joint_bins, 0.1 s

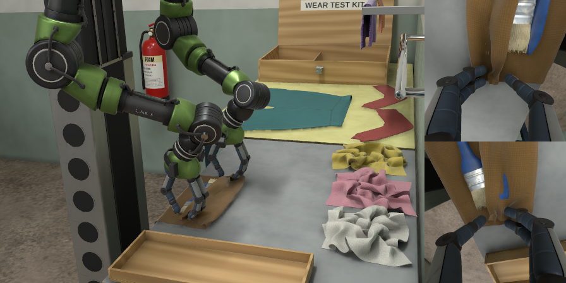R joints -21 -25 94 20 -104 30, 179 -145 831, 0 0 -100, 98 -17 0, 30, tips 0 -24 145, 12 23 147, -12 23 147. L joints -30 -17 89 20 -106 30, 216 100 830, 0 0 -100, -100 0 0, 30, tips 0 24 146, 12 -23 147, -12 -23 147. Torso joints 824. Base. Camera 628 -1185 1405, -32 89 -34, 95 32 -5

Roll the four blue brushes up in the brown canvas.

129 129 126 127 129 127 61 128 128 128 128 128 128 128 128 128 128 128 127 128 129 127 60 128 128 128 128 128 128 128 128 128 128 128 128 128
